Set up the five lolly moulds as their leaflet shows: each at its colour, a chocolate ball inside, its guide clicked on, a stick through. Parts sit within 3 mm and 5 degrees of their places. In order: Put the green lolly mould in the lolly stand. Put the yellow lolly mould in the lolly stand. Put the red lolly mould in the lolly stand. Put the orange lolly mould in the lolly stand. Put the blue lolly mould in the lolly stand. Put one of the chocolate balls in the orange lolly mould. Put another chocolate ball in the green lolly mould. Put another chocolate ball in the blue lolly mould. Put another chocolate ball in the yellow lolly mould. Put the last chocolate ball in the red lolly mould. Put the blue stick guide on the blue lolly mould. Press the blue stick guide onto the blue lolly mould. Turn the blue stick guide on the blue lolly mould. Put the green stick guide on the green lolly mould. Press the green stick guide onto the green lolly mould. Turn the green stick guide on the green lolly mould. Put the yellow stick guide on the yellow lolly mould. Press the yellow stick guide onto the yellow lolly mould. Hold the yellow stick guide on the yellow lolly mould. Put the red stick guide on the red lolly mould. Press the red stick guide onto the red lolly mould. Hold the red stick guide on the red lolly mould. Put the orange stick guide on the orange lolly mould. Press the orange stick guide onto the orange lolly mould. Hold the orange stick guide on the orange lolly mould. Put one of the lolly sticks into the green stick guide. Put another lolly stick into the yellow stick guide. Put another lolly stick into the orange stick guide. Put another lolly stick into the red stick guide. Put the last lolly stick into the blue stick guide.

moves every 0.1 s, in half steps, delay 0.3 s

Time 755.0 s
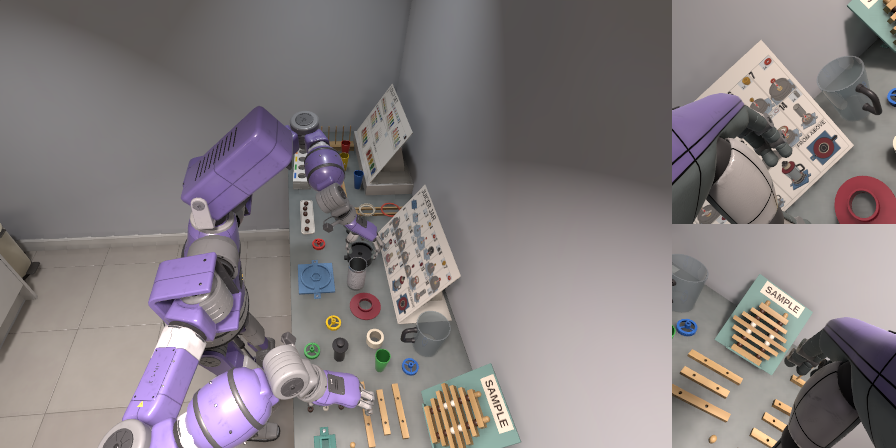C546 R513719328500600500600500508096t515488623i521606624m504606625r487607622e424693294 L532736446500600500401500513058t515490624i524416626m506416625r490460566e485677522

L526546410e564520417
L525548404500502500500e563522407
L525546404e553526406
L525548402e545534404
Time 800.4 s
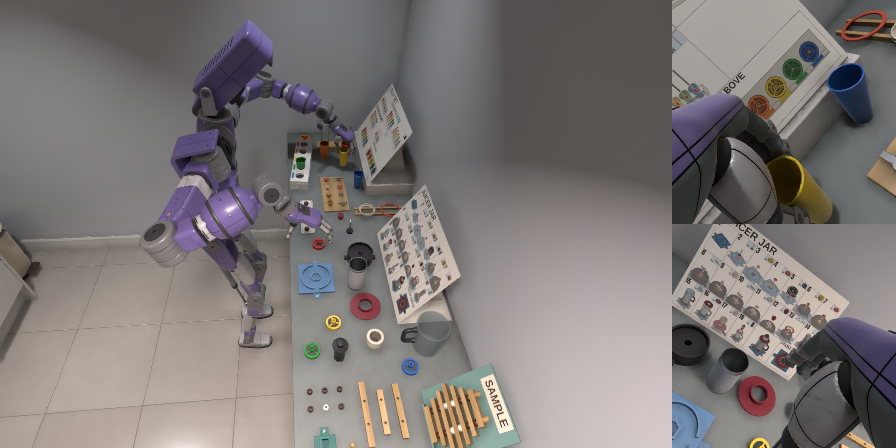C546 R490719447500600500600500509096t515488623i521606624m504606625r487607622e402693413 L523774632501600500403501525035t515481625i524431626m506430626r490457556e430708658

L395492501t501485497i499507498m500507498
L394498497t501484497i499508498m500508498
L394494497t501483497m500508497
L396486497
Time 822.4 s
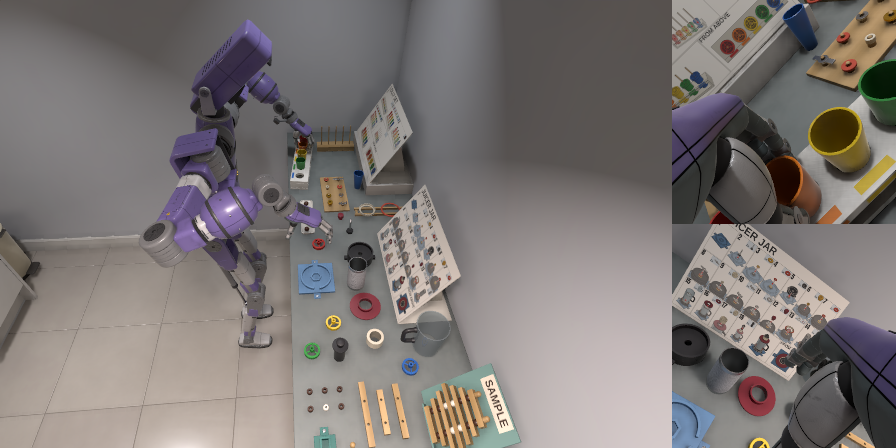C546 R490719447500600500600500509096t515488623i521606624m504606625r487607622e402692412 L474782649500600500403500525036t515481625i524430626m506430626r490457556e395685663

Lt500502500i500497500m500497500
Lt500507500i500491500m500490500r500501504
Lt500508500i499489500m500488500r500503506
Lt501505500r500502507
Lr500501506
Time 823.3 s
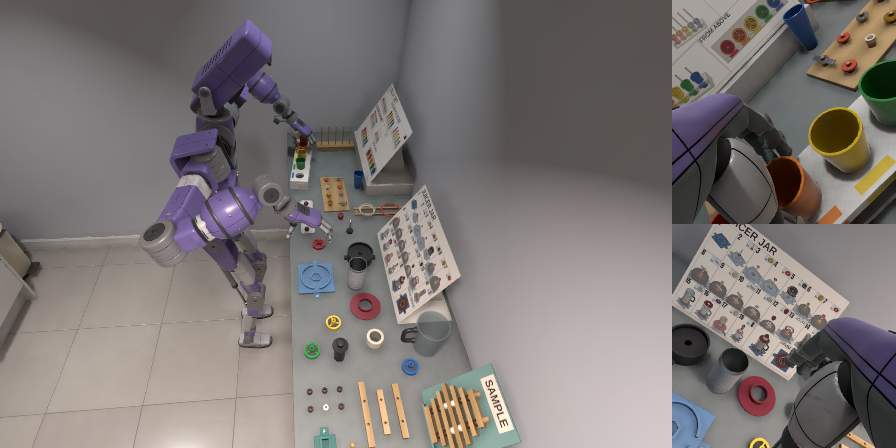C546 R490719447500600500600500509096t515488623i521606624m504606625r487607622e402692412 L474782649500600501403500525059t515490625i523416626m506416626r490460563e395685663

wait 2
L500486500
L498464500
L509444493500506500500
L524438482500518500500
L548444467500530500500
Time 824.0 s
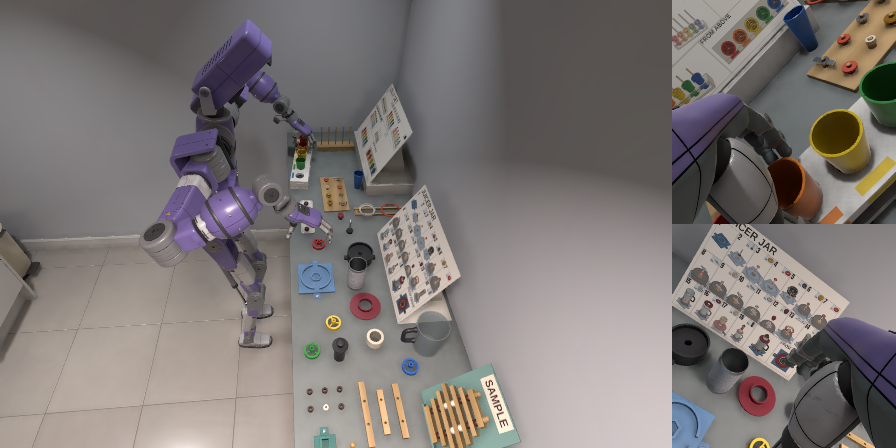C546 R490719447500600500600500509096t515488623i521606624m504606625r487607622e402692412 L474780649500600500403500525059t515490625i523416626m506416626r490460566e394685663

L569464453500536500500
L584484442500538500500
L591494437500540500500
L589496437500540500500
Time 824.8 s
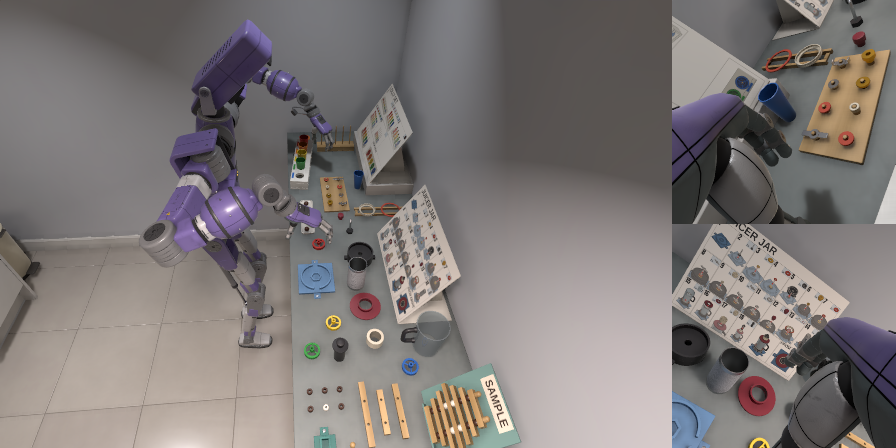C546 R490719447500600500600500509096t515488623i521606624m504606625r487607622e402692412 L498767631500600501422500563059t515490625i523416626m506416626r490460566e410695664

L587498434500540500500
L587492434500538498500
L587500434500540500500
L582502440500536500500
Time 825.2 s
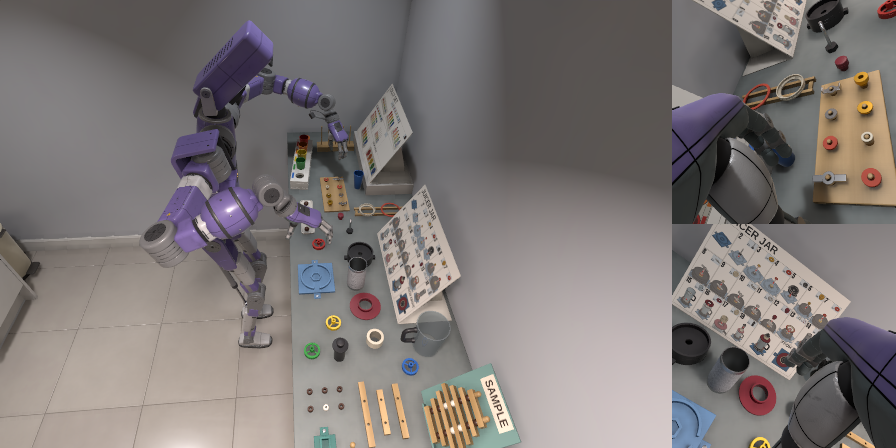C546 R490719447500600500600500509096t515488623i521606624m504606625r487607622e402693413 L515767618500600500443500582059t515490625i523416626m506416626r490460566e431704658

L576508445500534500500
L556518459500528498500
L535528473500524498500
L517526488502516498500
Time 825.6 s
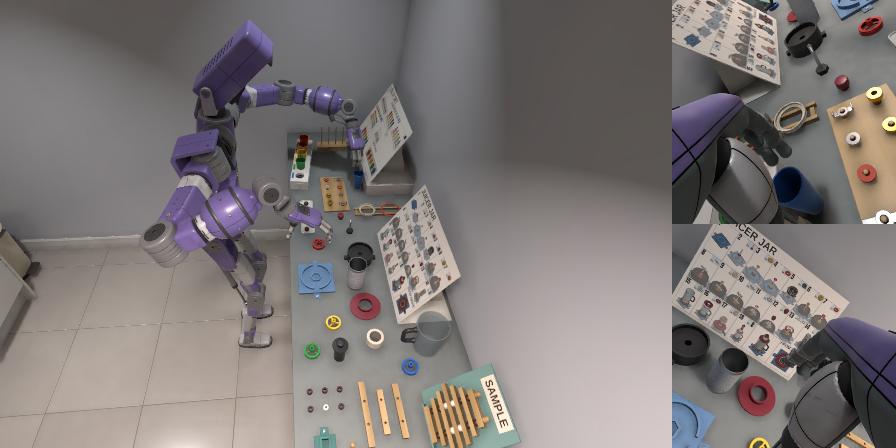C546 R490719447500600500600500509096t515488623i521606624m504606625r487607622e402693413 L533766605499600500467500595059t515490625i523416626m506416626r490460566e454710644

L509514495
hold
hold
hold
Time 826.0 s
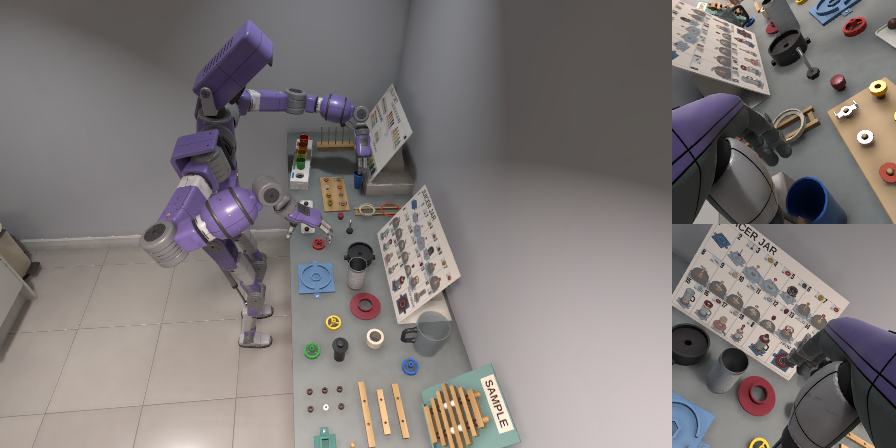C546 R490719447500600500600500509096t515488623i521606624m504606625r487607622e402693413 L539771599500600500482500598059t515490625i523416626m506416626r490460566e466712630

L498526502
L498550504
L498556502
L500544502
L500532500500500500500
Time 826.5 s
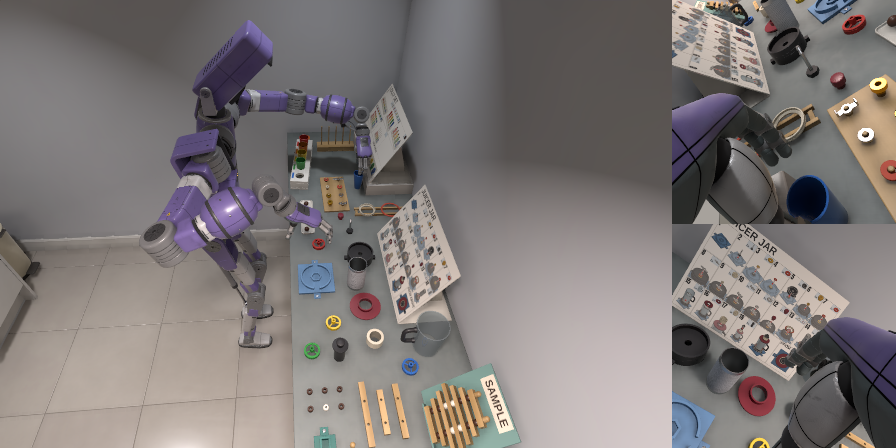C546 R490719447500600500600500509096t515488623i521606624m504606625r487607622e402693413 L539773600501600500482500598059t515490625i523416626m506416626r490460566e467713629

L500522500
L500512500
hold
hold
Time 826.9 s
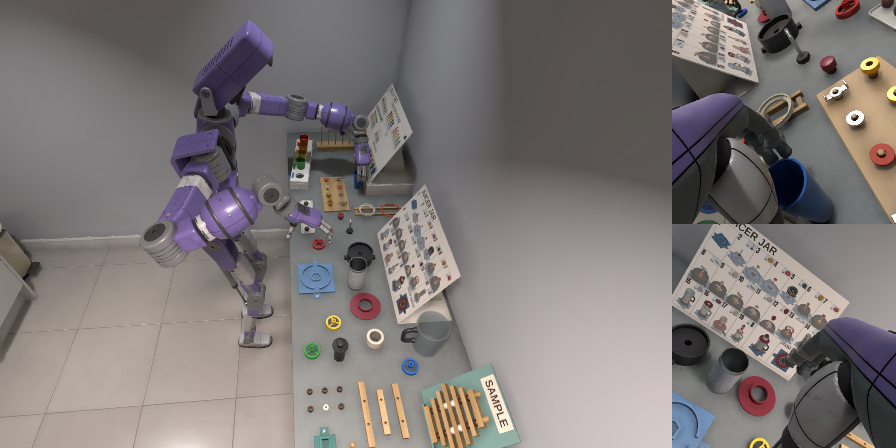C546 R490719447500600500600500509096t515488623i521606624m504606625r487607622e402693413 L539782600500600500482500598059t515490625i523416626m506416626r490460566e467717626

hold
L500500500t500496500i500504500m500506500
hold
Lt500496500i500504500m500506500
Lt500496500i500505500m500506500
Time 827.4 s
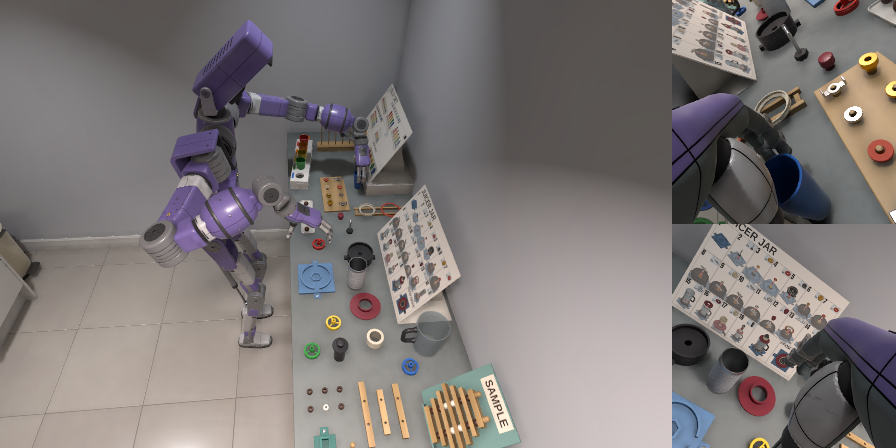C546 R490719447500600500600500509096t515488623i521606624m504606625r487607622e402693413 L539784600500600500482500598059t515490625i523416626m506416626r490460566e468718625

Lt500496500i500505500m500506500
Lt499496500i500506500m500506500
Lt499496500i500506500m500506500
Lt500496500i500506500m500506500
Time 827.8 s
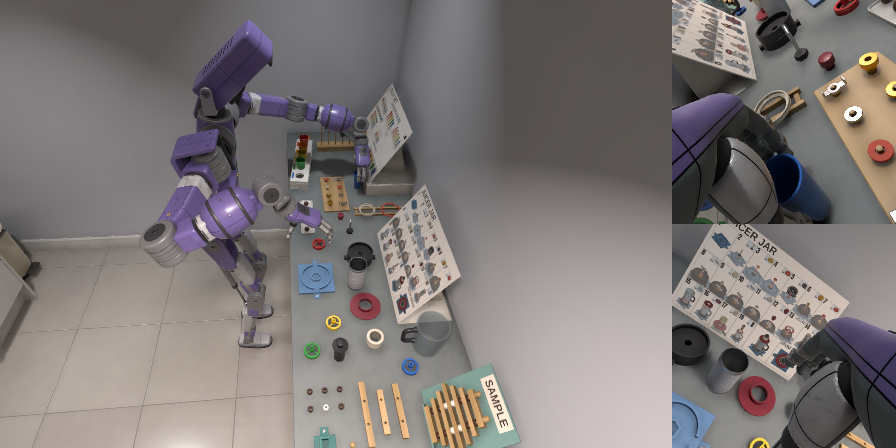C546 R490719447500600500600500509096t515488623i521606624m504606625r487607622e402693413 L539784600500600500482500598046t516485625i523423626m506425626r490460566e468718625

Lt500500499i500506500m500502499
Li500506500
Lt500495499i500502499m500504498
Lt501488499i500503499m500506499r500500499
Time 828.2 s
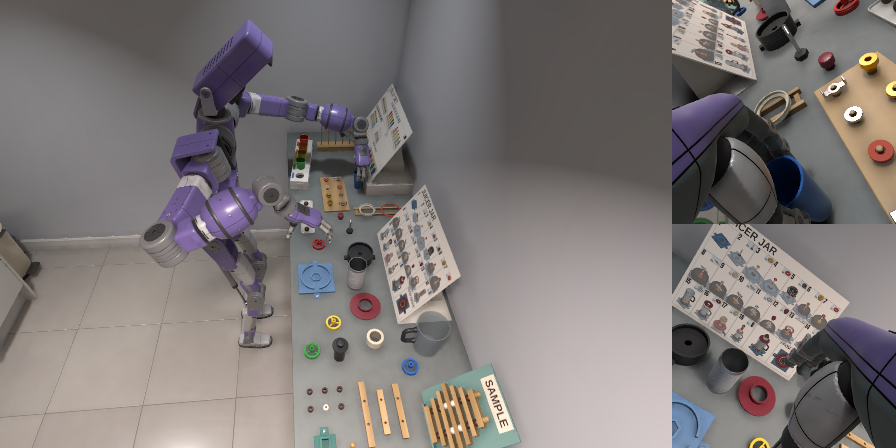C546 R490719447500600500600500509096t515488623i521606624m504606625r487607622e402693413 L539784600500600500482500598037t515483625i523430626m506430626r490460566e468718625

Lt501486499m500506499r500500497
Li499504499m500506498
L500496500t501488498i499505498m500507497r500500497
L500490500r500500497
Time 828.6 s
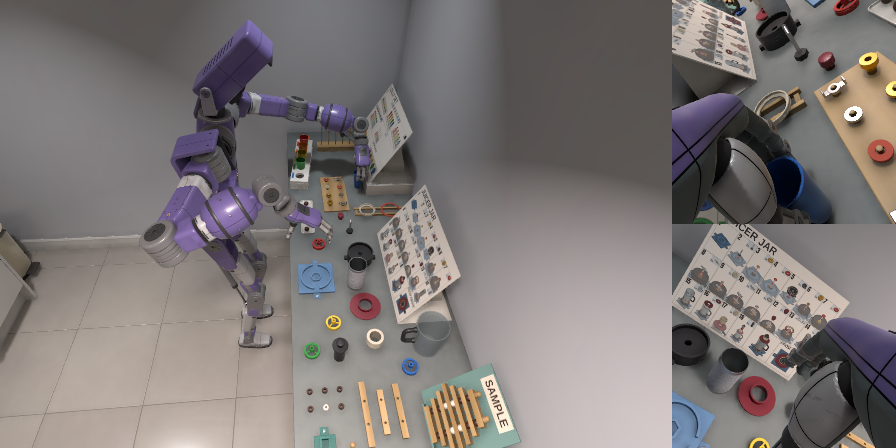C546 R490719447500600500600500509096t515488623i521606624m504606625r487607622e402693413 L539784600500600500482500598036t515482624i524431626m506431626r490460565e468718625

L500480500
L500474500t501487498m499507498r500500497e499482512
L500476500e499482510
Lr500499497e499490506
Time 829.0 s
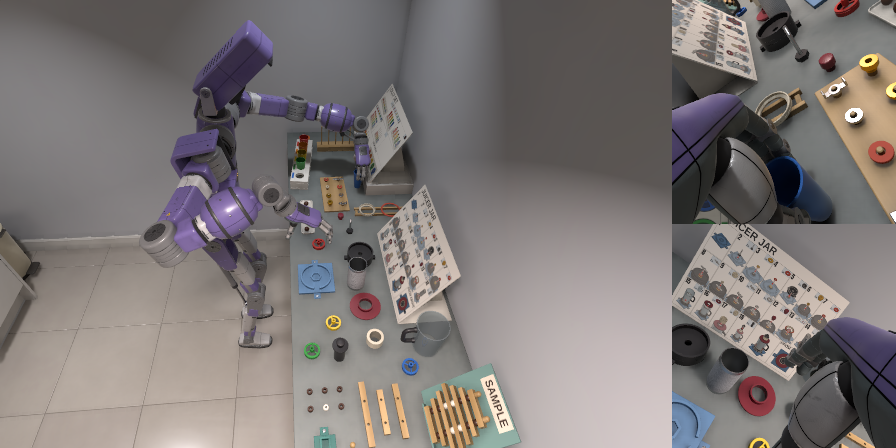C546 R490719447500600500600500509096t515488623i521606624m504606625r487607622e402693413 L539782600500600500482500598035t515482624i523431625m507431625r490460561e468717625

Lt500486498m500508498
L500500500
Li500506499r500499499
hold
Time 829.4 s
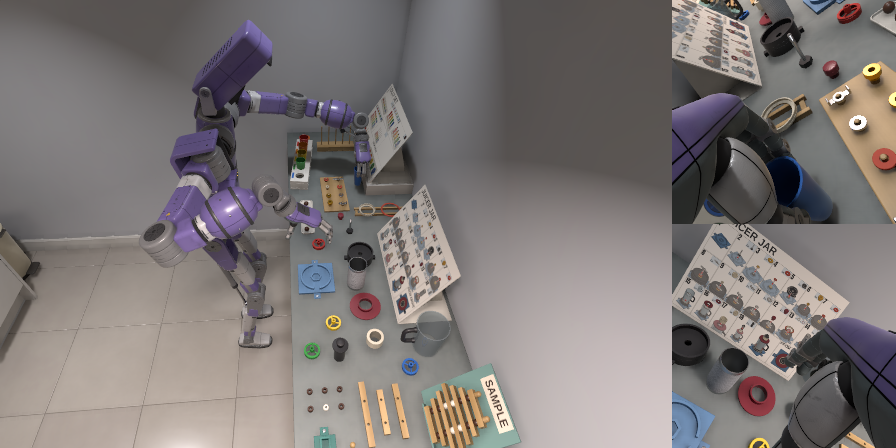C546 R490719447500600500600500509096t515488623i521606624m504606625r487607622e402693413 L539779600500600500482500598035t515482624i523431625m506431625r490459557e467714627

L500496500t500485497r500499499
L496472500500494500500i499506499m500509497r500499499
L486446499500488500500t501484497
L462430500500482500500
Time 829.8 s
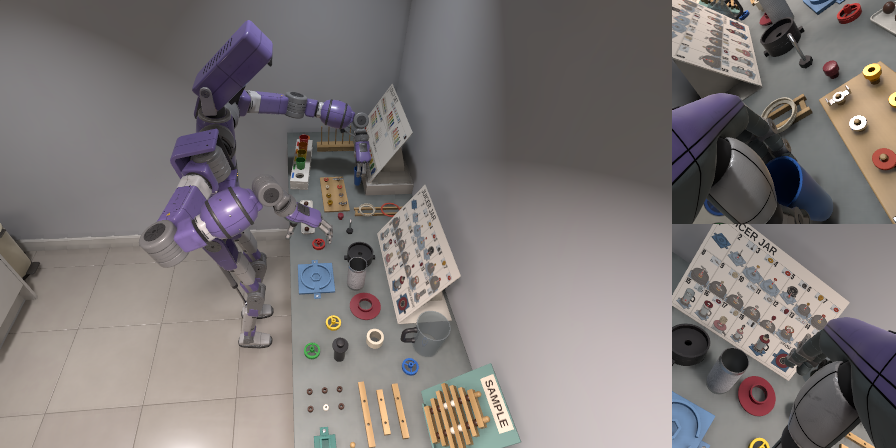C546 R490719447500600500600500509096t515488623i521606624m504606625r487607622e402693413 L539779600500600500482500598035t515482625i524432625m506431626r490458556e467715627

L434434501500478500500
L405452500500476500500
L390474499500476500500e395472586
L386492496500476500500
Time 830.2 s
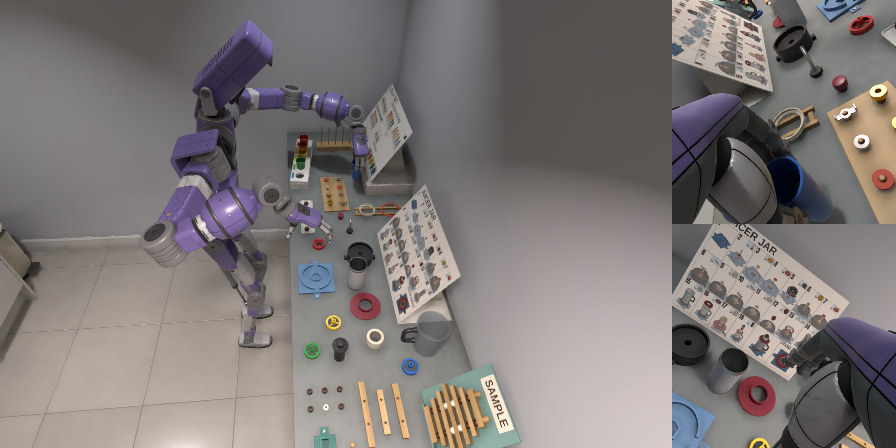C546 R490719447500600500600500509096t515488623i521606624m504606625r487607622e402693413 L534768600500600501473499596035t515481624i524431625m507431626r490457555e462711636

L384502496500476500500
L384506496500476500500
L386504498500474500500
L385498500500474500500
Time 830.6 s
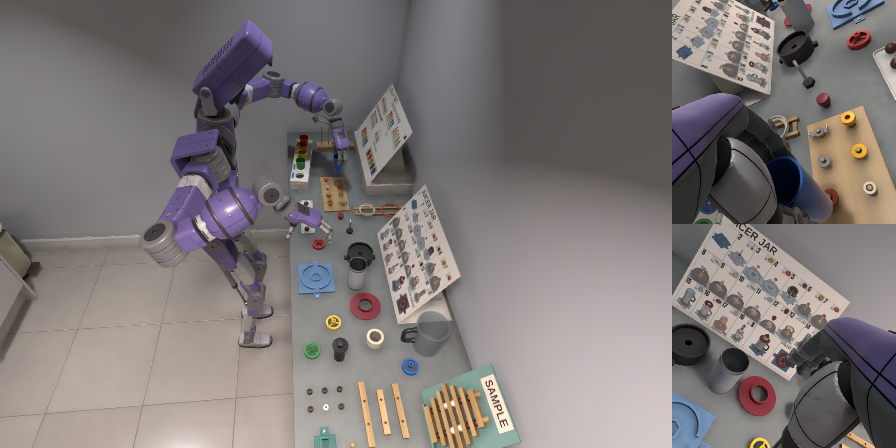C546 R490719447500600500600500509096t515488623i521606624m504606625r487607622e402693413 L512763600501600502456499590035t515481624i524431625m507431626r490457555e441706654

L387492501500476500500
L399494504500478502500
L419500504500480502500
L443514504500484502500
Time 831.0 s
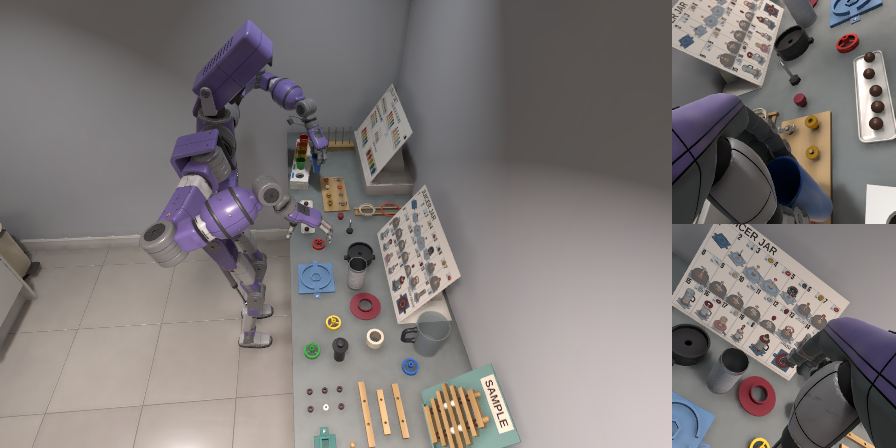C546 R490719447500600500600500509096t515488623i521606624m504606625r487607622e402693413 L489763601502600503440499580035t515481624i524431625m507431626r490457555e420700662

L464522502500488500500
L484518500
hold
hold
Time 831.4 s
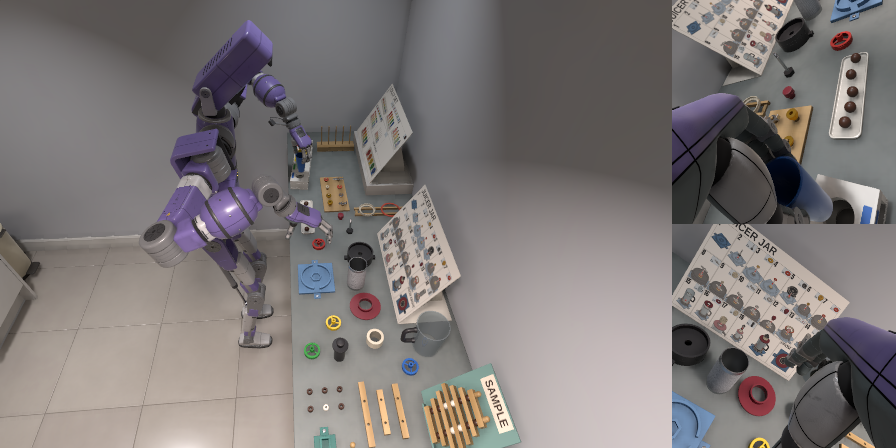C546 R490719447500600500600500509096t515488623i521606624m504606625r487607622e402693413 L474764602501600503430498572035t515481624i524431625m507431626r490457555e404692664

hold
L502520502498500502500
L502540504496498502500
L500554504
L500554502
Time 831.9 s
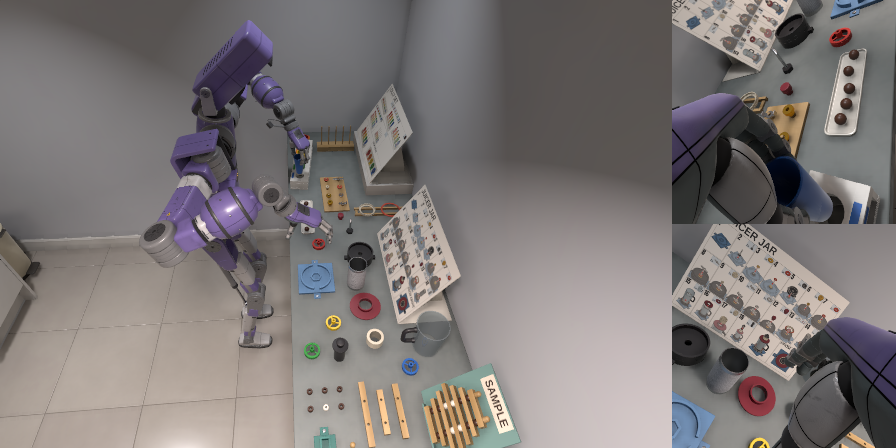C546 R490719447500600500600500509096t515488623i521606624m504606625r487607622e402693413 L472766602501600503429498571035t515481624i524431625m507431626r490457555e403691664

L500548500
L500538500
L500524500
L498516500
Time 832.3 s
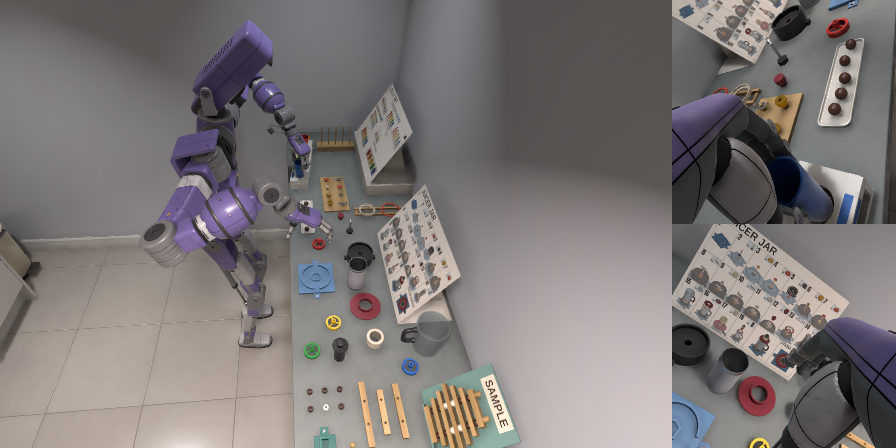C546 R490719447500600500600500509096t515488623i521606624m504606625r487607622e402693413 L473775602500600501429499570035t515481624i524431625m507431626r490457555e406695664

hold
hold
hold
L502500500t501488498i499505499m500508497
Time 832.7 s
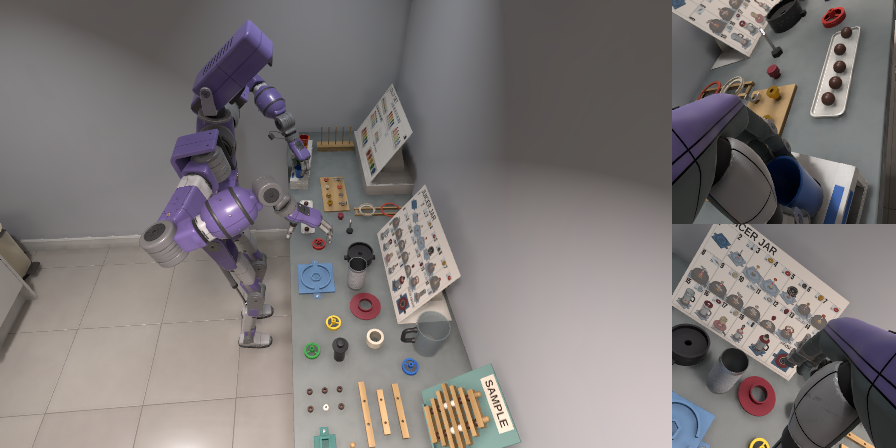C546 R490719447500600500600500509096t515488623i521606624m504606625r487607622e402693413 L472781602500600502429499570035t515481624i524431625m507431626r490457555e408697664

Lt500496500i500502500m500503500
Lt500501500i500499500m500499500
Lt500501500i500499500
Lt500501500i500498500m500498500
Lt500502500i500497500m500498500
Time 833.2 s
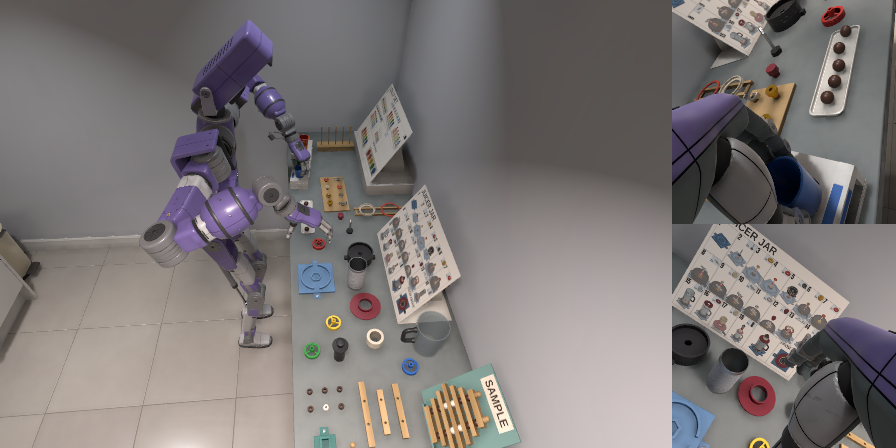C546 R490719447500600500600500509096t515488623i521606624m504606625r487607622e402693413 L473782602500600502429499570036t515483625i524431626m507431626r490457555e408697664

Lt500505500i500493500m500493500r500501502
Lt500507500i500489500m500489500r500501505
Lt500504500r500503506
Lt500501500r500502506
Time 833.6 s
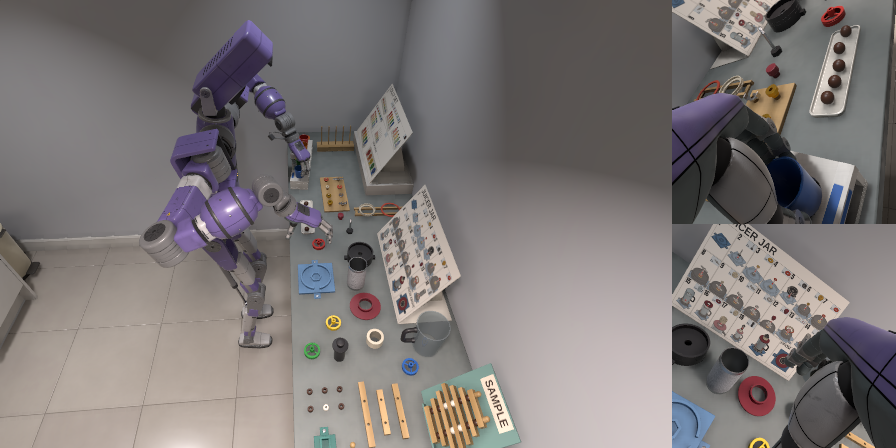C546 R490719447500600500600500509096t515488623i521606624m504606625r487607622e402693413 L473782602500600502429499570041t515485625i524428626m507428626r490457555e408697664

Lr500501505
Lr500500504
hold
hold
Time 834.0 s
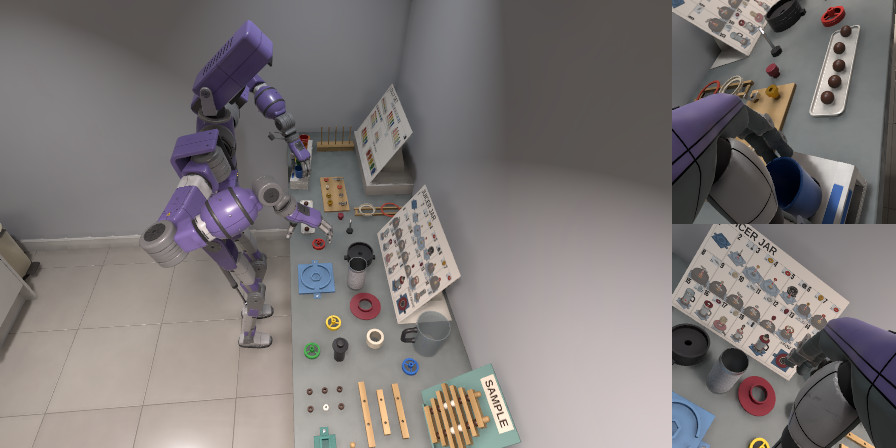C546 R490719447500600500600500509096t515488623i521606624m504606625r487607622e402693413 L473782602500600502429499570056t515489625i524418626m507418626r490460563e408697664

L500498500
hold
L500496500
L500480500
L500458496
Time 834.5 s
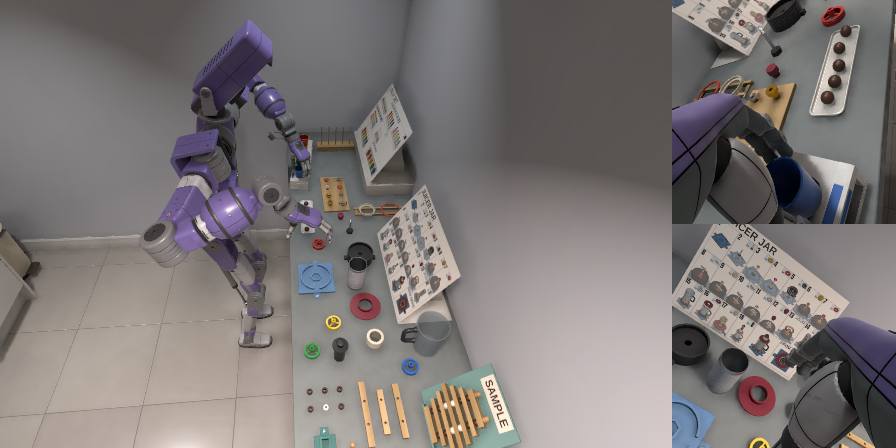C546 R490719447500600500600500509096t515488623i521606624m504606625r487607622e402693413 L473782602500600502429499570056t515489625i524418626m507418626r490460566e408697664

L510444483500496500500
L522442466500490500500
L536472439500484500500
L546500418500482500500e586556487
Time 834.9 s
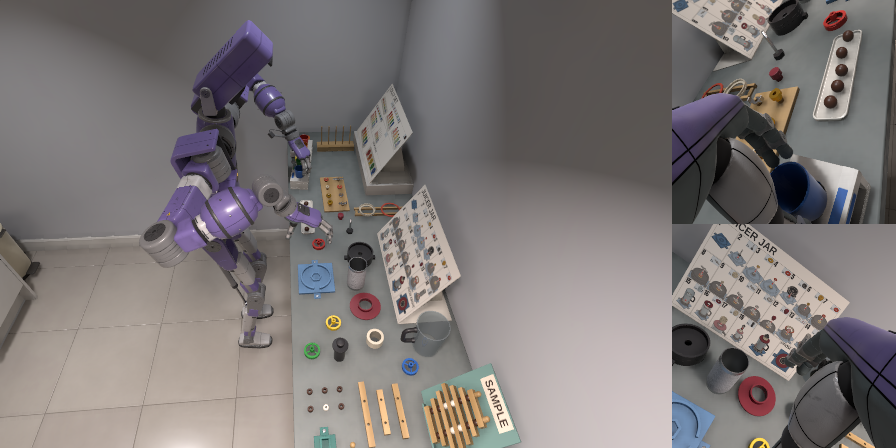C546 R490719447500600500600500509096t515488623i521606624m504606625r487607622e402693413 L473777602500600502429499570056t515489625i524418626m507418626r490460566e407696664

L548518404498480500500
L542516404500482500500
L529514396498480500500
L521504396498480498500
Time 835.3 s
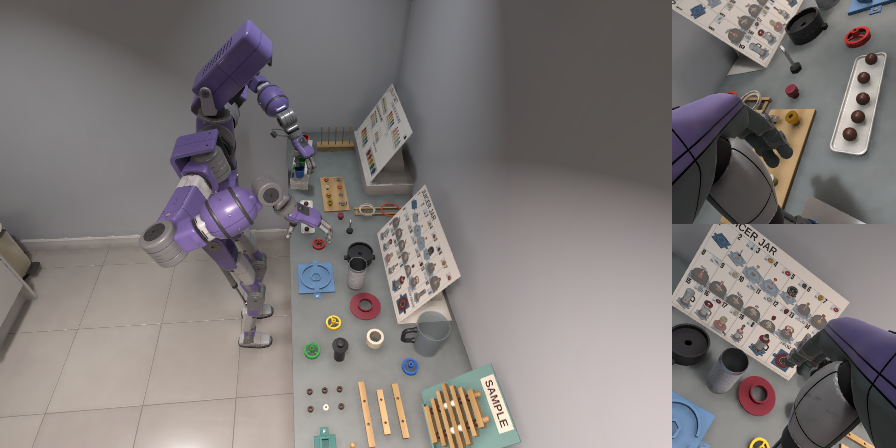C546 R490719447500600500600500509096t515488623i521606624m504606625r487607622e402693413 L479771591500600502422499563056t515489625i524418626m507418626r490460566e416701662

L513502393498480498500
L507500390500482500500e589570415
L501506390500482500500e584566402
L499510395500482500500
